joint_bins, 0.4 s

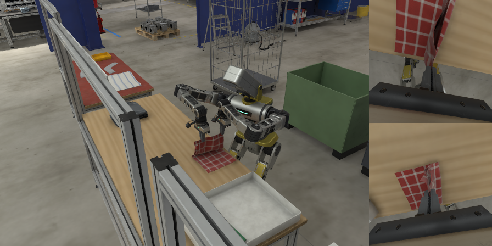R joints 117 36 -104 109 -66 88 88, 381 -124 954, -6 -2 -100, -32 -95 4, 3. L joints 98 0 -77 113 -79 95 -84, 238 -76 953, -2 -7 -100, -33 -94 7, 2. Torso joints 314. Base. Camera 1537 844 1977, -62 -60 -51, -67 74 -6

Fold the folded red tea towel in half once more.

128 128 128 128 128 128 128 0 128 128 128 128 128 128 128 11 128 128 128 128
